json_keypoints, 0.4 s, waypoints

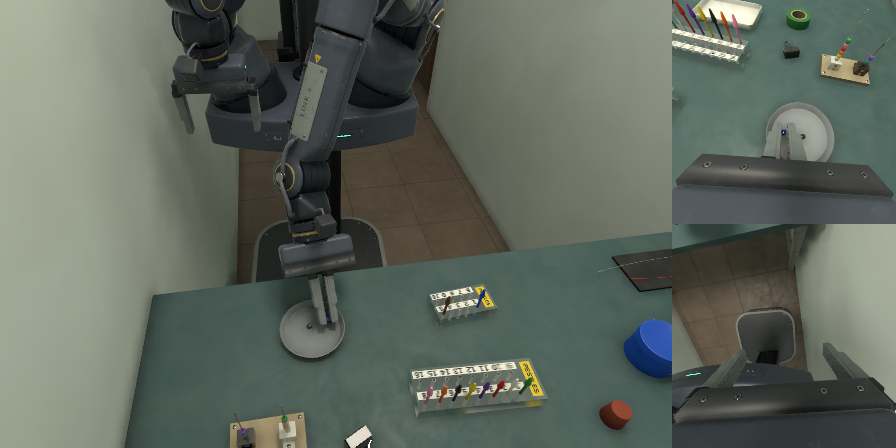R 261 -165 187, 0 0 -100, 0 -100 0, 110. L 574 6 29, 68 13 -72, 21 -98 2, 7. Camera 936 -3 599, -70 5 -71, 7 100 0
{"right": {"points": [260.9, -165.3, 306.8, 260.7, -100.4, 186.8, 260.7, -230.4, 186.9]}, "left": {"points": [492.6, -10.0, 115.7, 576.6, -7.7, 28.9, 570.9, 19.0, 28.5]}}

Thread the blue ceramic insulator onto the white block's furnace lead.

{"right": {"points": [260.6, -165.3, 306.9, 260.5, -100.4, 186.8, 260.5, -230.4, 187.0]}, "left": {"points": [515.2, -8.3, 149.1, 591.7, -9.0, 55.8, 582.2, 14.5, 51.4]}}
